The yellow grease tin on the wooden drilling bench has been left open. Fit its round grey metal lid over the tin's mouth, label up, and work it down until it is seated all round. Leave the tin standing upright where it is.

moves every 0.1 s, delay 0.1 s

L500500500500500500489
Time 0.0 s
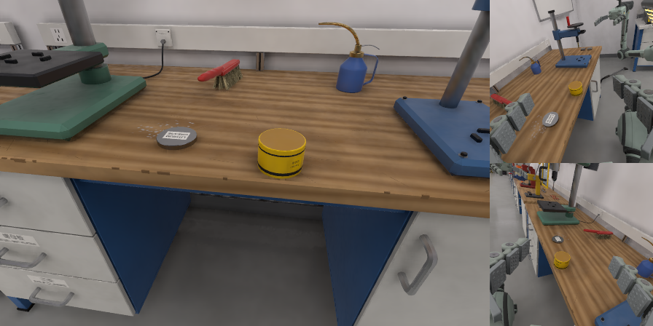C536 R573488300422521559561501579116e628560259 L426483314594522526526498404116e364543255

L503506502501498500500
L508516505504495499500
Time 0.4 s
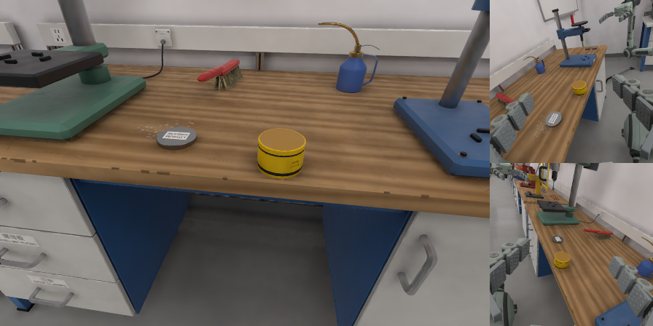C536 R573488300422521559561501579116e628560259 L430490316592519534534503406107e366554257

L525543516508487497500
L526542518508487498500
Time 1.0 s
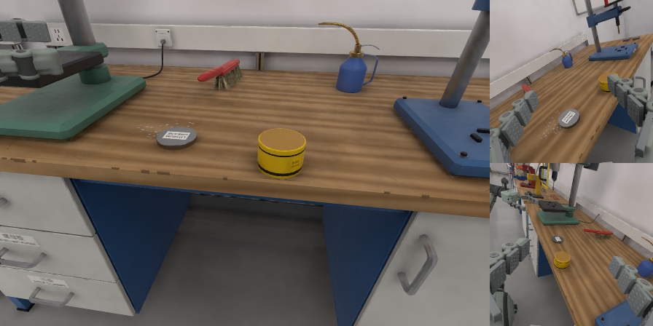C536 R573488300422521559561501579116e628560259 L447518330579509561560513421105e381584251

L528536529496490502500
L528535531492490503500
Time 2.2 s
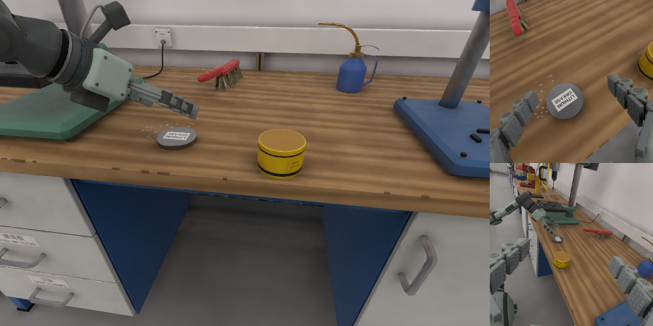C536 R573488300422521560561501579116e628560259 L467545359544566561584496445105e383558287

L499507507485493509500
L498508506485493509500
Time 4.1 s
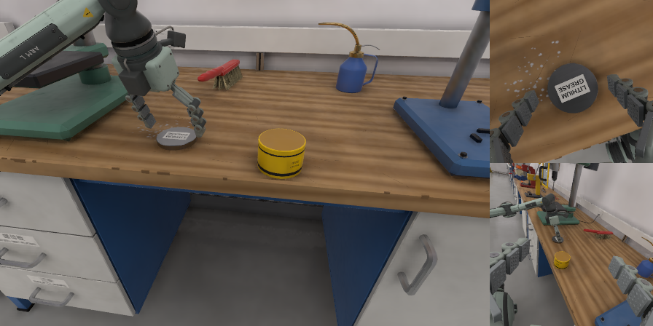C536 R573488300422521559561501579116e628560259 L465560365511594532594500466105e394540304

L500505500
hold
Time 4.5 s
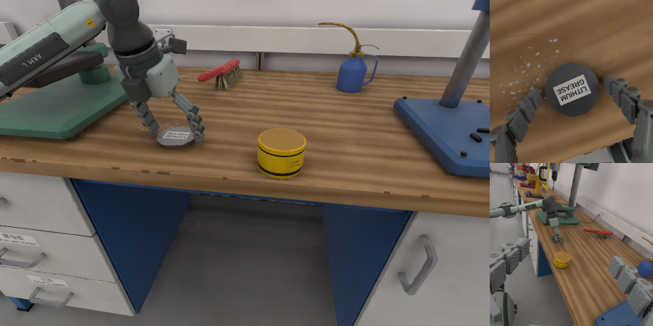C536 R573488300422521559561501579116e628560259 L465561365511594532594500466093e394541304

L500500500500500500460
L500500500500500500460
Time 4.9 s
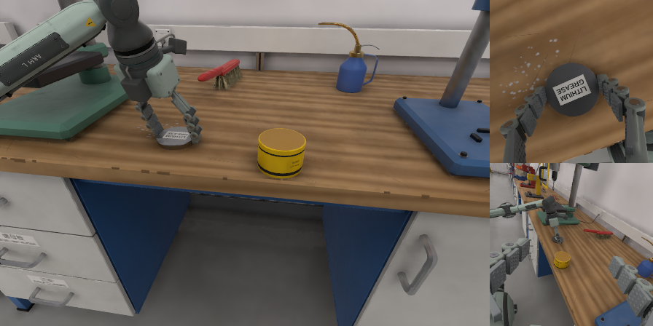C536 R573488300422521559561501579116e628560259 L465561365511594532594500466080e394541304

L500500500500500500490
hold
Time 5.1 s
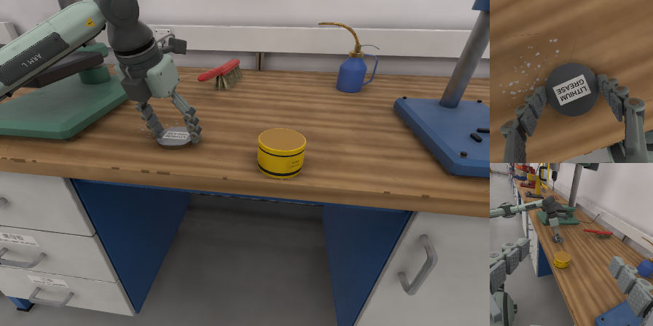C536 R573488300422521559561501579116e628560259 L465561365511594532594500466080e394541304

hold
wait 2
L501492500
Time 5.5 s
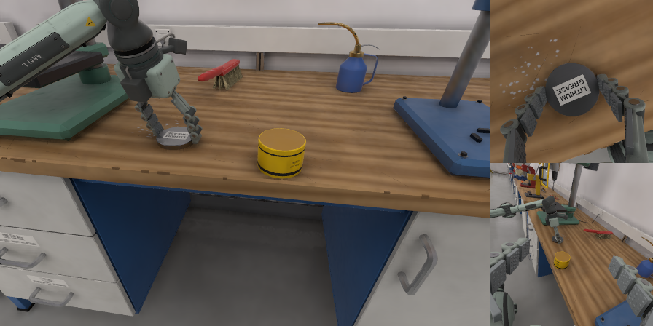C536 R573488300422521559561501579116e628560259 L465561365511594532594500466080e394541304

L502482499
L506473496500501500500e507485507
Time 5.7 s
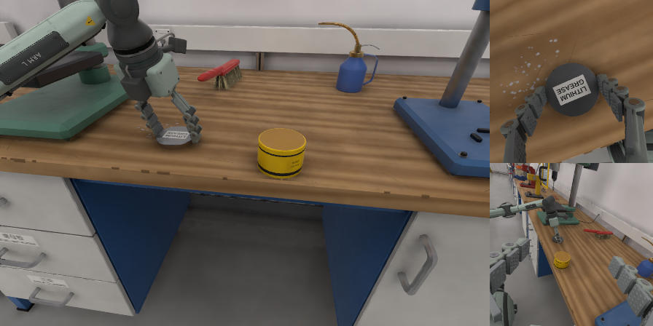C536 R573488300422521559561501579116e628560259 L465559365511594532594500466080e395539305

L512469493500502500500e505474506
Re500500500 L521469488500504500500e507467506
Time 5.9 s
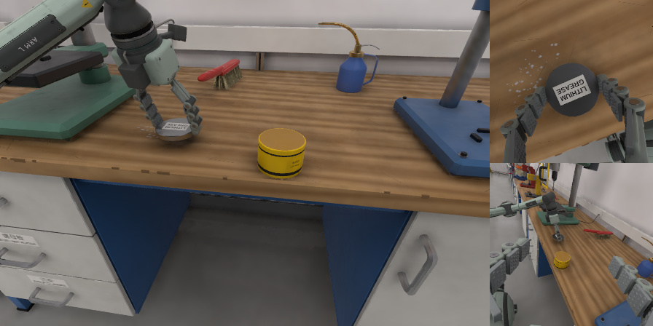C536 R573488300422521559561501579116e627560259 L468551364512594532593500464080e396534306

L529471483500505500500e510467507
L534478479500505500500e514472508
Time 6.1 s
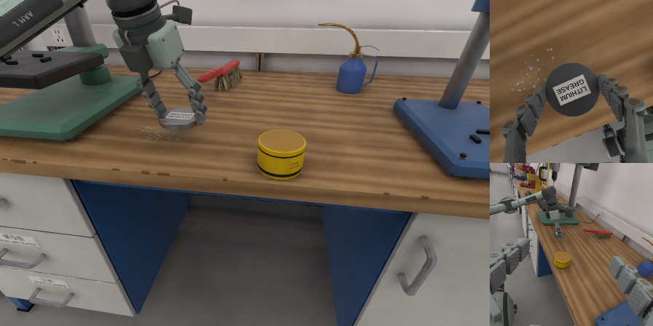C536 R573488300422521559561501579116e628560259 L474544360513594531592501461080e398526308

L537484477499505499500e516476508
L539490476499506499500e517480508
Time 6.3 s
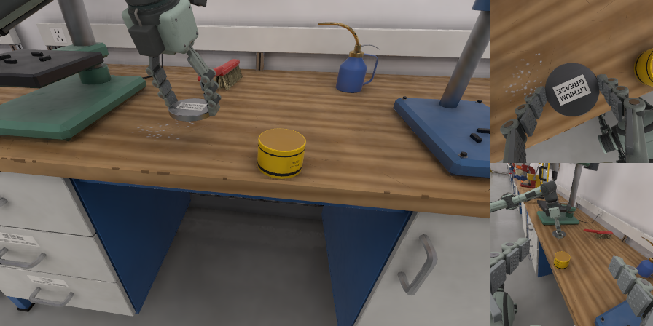C536 R573488300422521559561500579116e628560259 L483540355514594531590500457080e402521310

L540495476500506499500e521487510
L540499475500507500500e523492511
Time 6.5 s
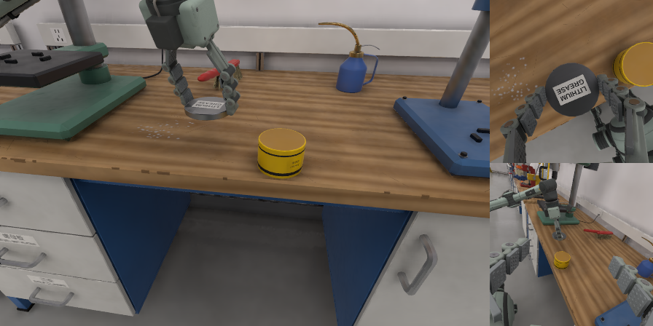C536 R573488300422521559561501579116e628560259 L489539351515594530589500454080e407517312

L538502477500507500500
L534503480500506499500
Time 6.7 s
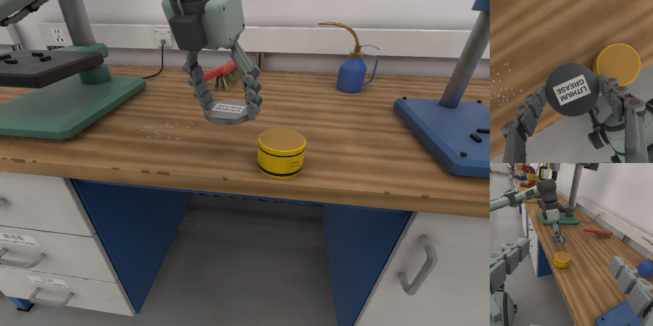C536 R573488300422521559561501579116e628560259 L498539345517594529586501449080e413516315

L527504483499505499500
L519503488499504499500
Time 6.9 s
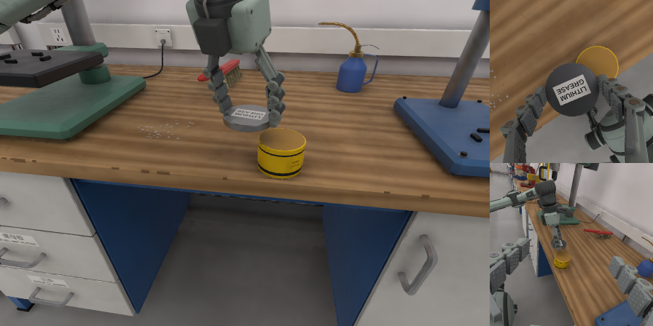C536 R573488300422521559561501579116e628560259 L505540341518594529584500446080e417515317

L512503493500503500500
L505502497500502500500
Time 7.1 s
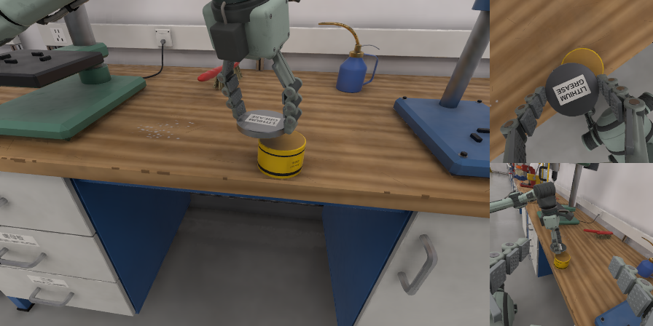C536 R573488300422521559561501579116e628560259 L509541339519594528583500444080e419515317

L501500499
hold
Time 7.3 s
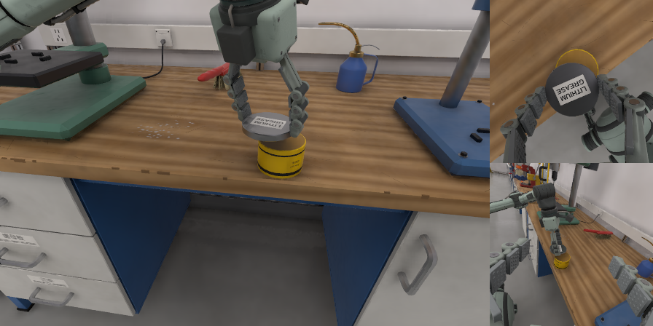C536 R573488300422521559561501579116e628560259 L510541338519594527582500443080e419515318

hold
L506501504
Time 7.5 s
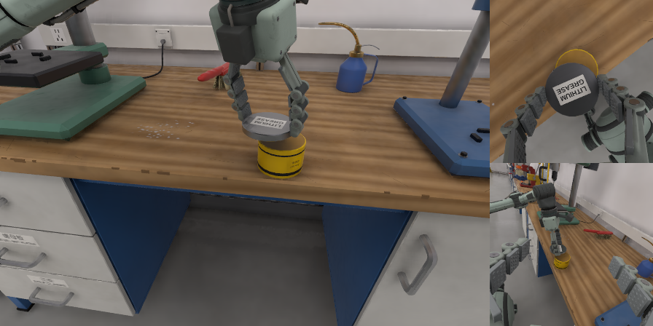C536 R573488300422521559561501579116e628560259 L510541338519594527582500443080e419515318

L512503508
L514505509
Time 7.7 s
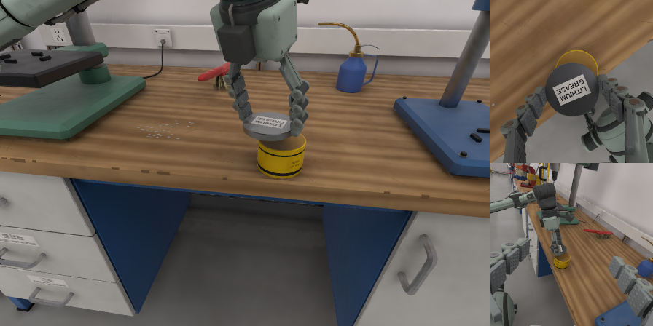C536 R573488300422521559561501579116e628560259 L512541339519594527582500443080e422515318

L513507507501500500500
L508509505
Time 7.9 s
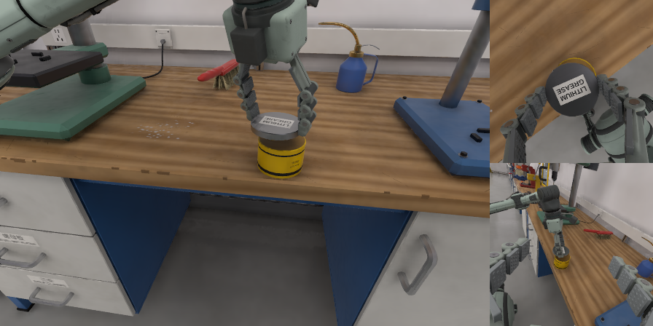C536 R573488300422521559561501579116e628560259 L515542341519594527582500443080e424516319

L504509502
L501507501
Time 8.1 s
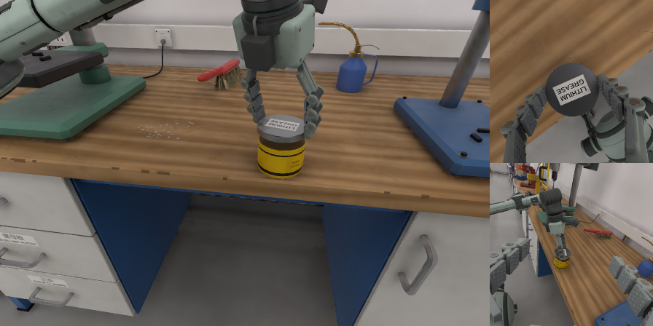C536 R573488300422521559561501579116e628560259 L516545342519594528582500443080e425517320

L500506500
L499506500
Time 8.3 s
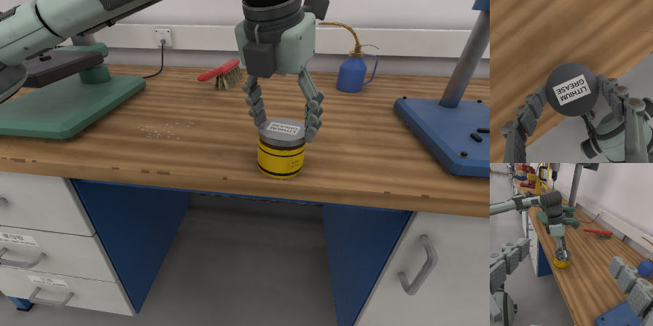C536 R573488300422521559561501579116e628560259 L516546342519594528582500443080e425518320

L500507500500500501500
L500507500
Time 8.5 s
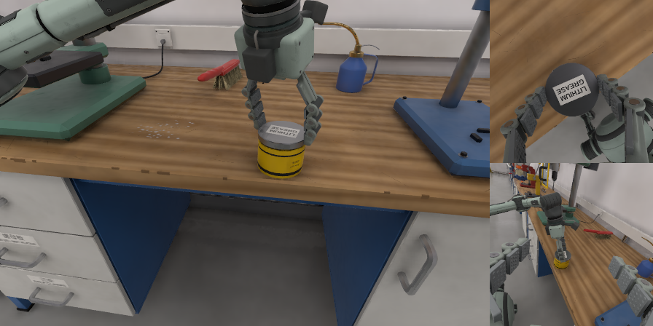C536 R573488300422521559561501579116e628560259 L516547342519594528582500443080e425518320

L500509500
L500512500
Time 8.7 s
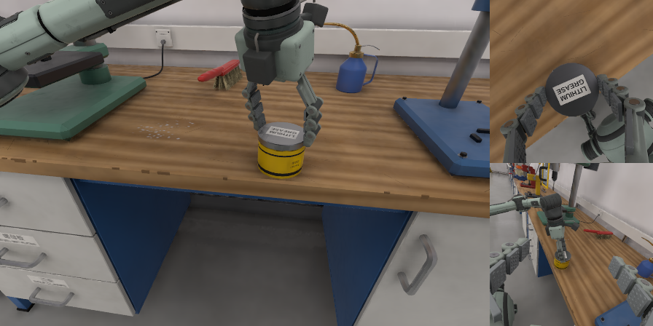C536 R573488300422521559561500579116e628560260 L516548342519594529582501443080e424518320

L500513500
hold
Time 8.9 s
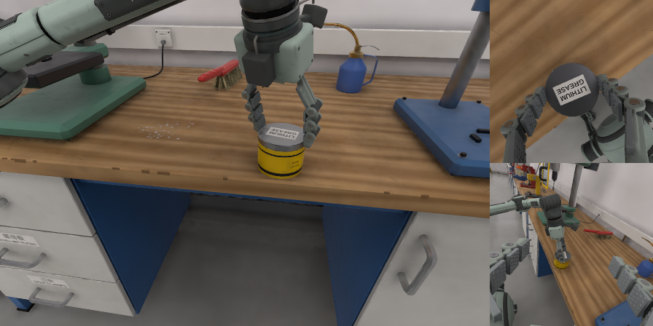C536 R573488300422521559561500579116e628560260 L516548343519594529582501442080e424519320

hold
L500507500
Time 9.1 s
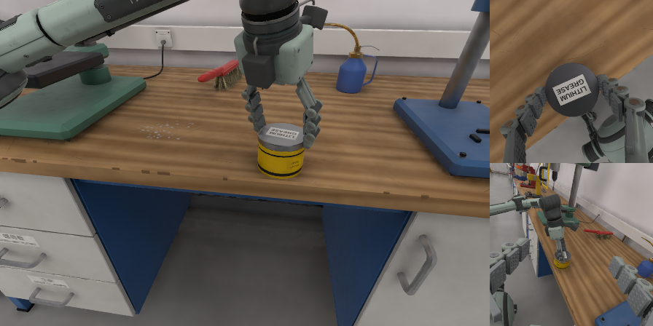C536 R573488300422521559561500579116e628560260 L516548342519594529581501442080e424519320

L500502500
L500498500
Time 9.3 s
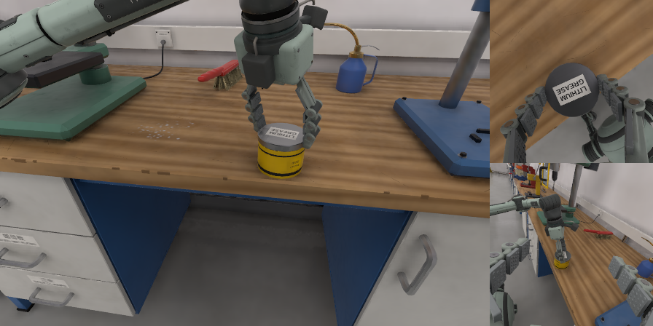C536 R573488300422521559561501579116e628560260 L516548342519594529582501442080e424518320

L500494500
L500493500
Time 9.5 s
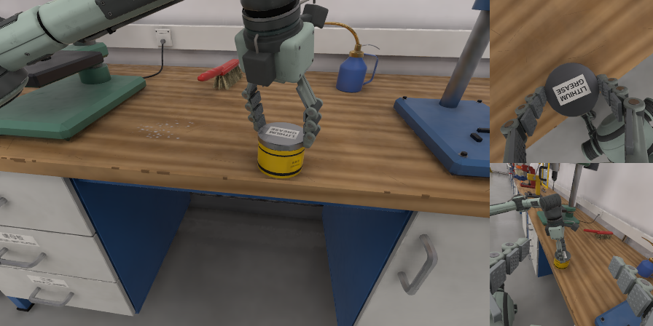C536 R573488300422521559561501579116e628560259 L516547342518594528582501443079e425518320

hold
hold
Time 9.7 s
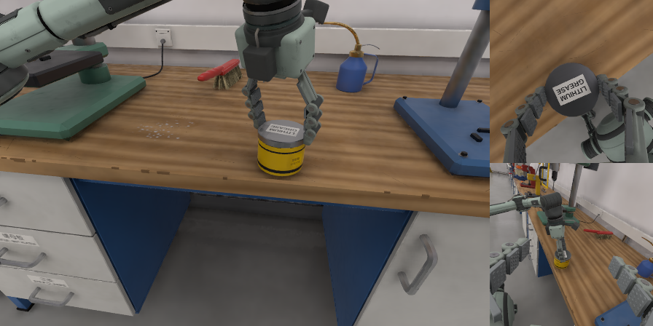C536 R573488300422521559561501579116e628560259 L516546342518594528582501443079e425517320

hold
L500502500
L500505500500500500526
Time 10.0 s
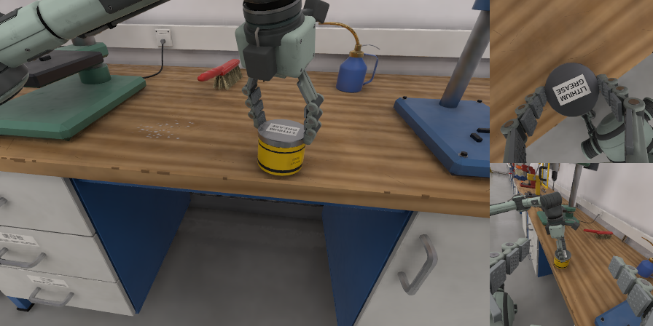C536 R573488300422521559561501579116e628560259 L516546342518594528582501443079e425518320

L500504500
hold
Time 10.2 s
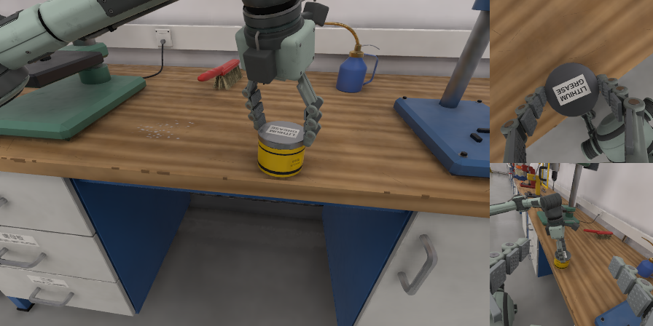C536 R573488300422521559561501579116e628560259 L516548342518594528582501443079e425518320

hold
hold
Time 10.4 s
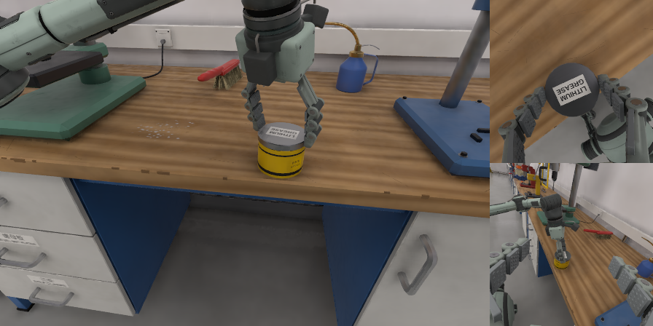C536 R573488300422521559561501579116e628560259 L516548342519594528582501443092e425518320

hold
L500499500500500500510
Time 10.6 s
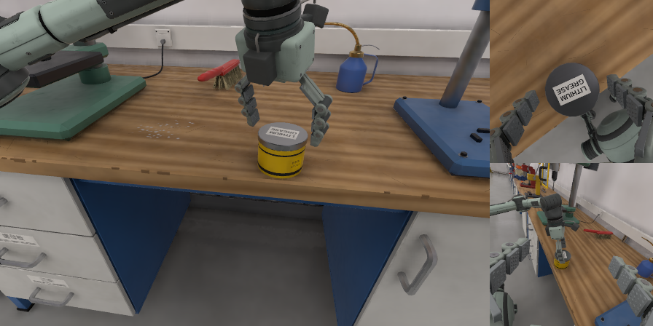C536 R573488300422521559561501579116e628560259 L516548342518594528582501443106e425518320

L499491499
L498481497
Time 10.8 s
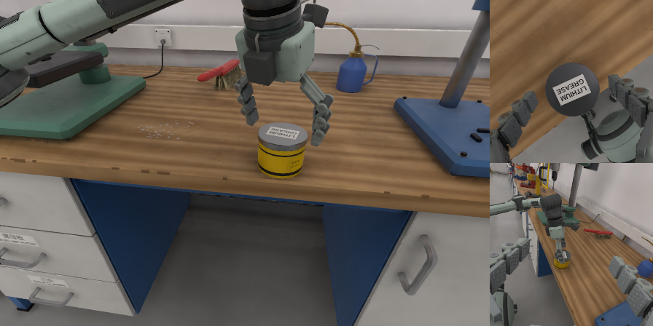C536 R573488300422521559561501579116e628560259 L516547342518594528582501443114e425517320

L494469491499500500500
L490462486499500501500e494467491
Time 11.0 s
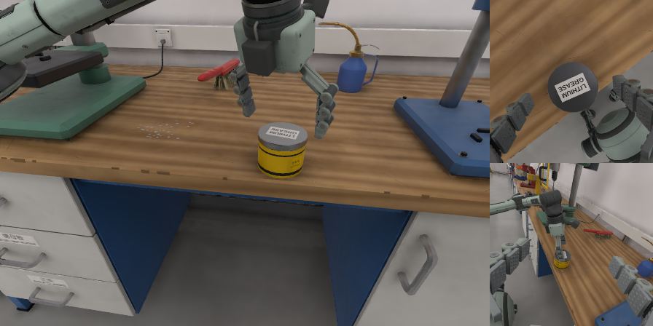C536 R573488300422521559561501579116e628560259 L516542341519594528582501443116e425514319

L487466482499500501500e490467489
L486475480499500501500e488475489
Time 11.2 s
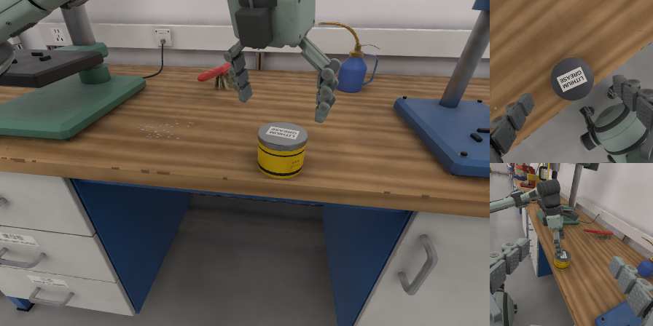C536 R573488300422521559561501579116e628560259 L513533338518595527582501443116e423506316

L488485484e488480489
L492491489e492487492
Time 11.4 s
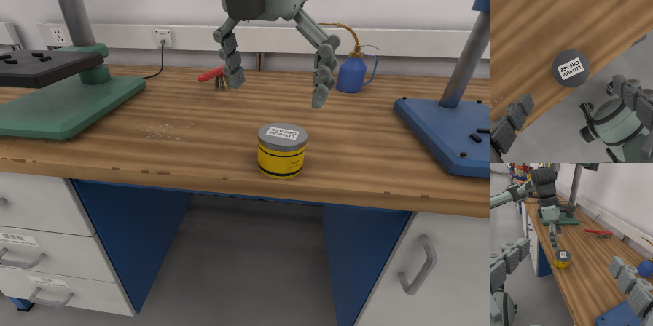C536 R573488300422521559561501579116e628560259 L509528332517595527582501443116e420501314

L496496494499500500500
hold
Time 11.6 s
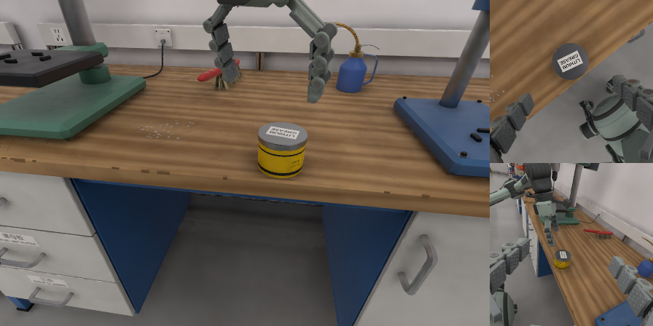C536 R573487300422521559561501579116e628560260 L508527331517595527582501443116e419500313

hold
hold
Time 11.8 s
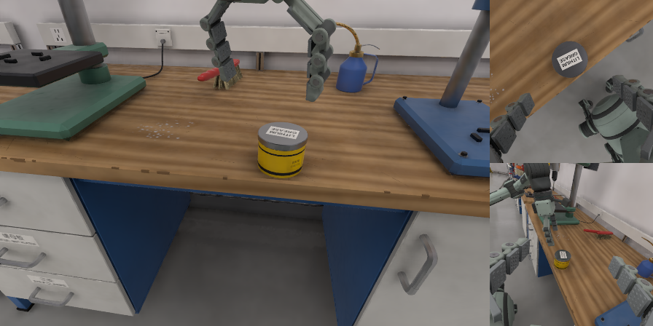C536 R573487300422521559561501579116e628560259 L508527331518595526582501443116e419500313

hold
hold
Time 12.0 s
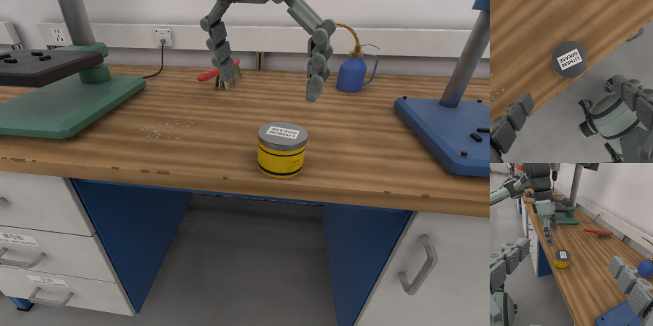C536 R573488300422521559561501579116e628560259 L508527331517595526582501443116e419500313

hold
hold
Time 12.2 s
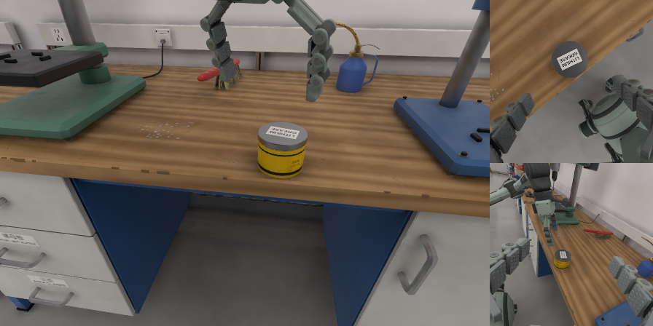C536 R573488300422521559561501579116e628560259 L508527331517595526582501443116e419500313

hold
hold
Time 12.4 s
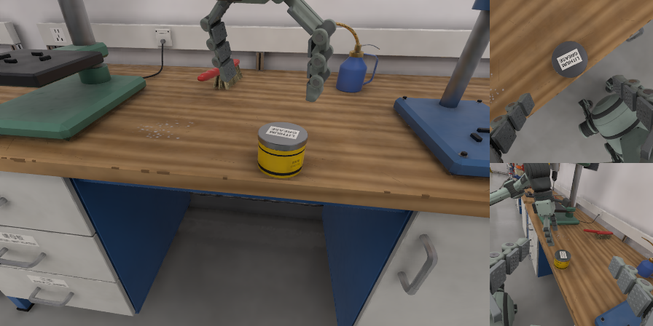C536 R573488300422521559561501579116e628560259 L508527331517595526582501443116e419500313

hold
hold
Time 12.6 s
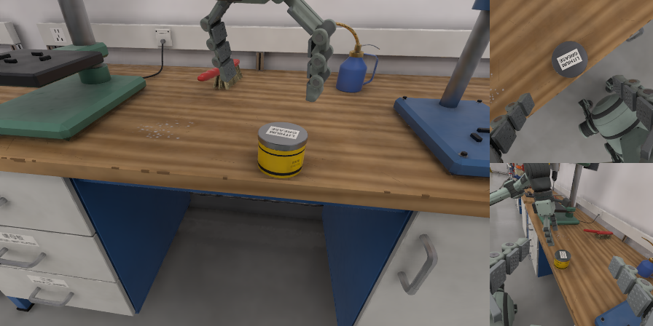C536 R573488300422521559561501579116e628560259 L508527331517595526582501443116e419500313

done
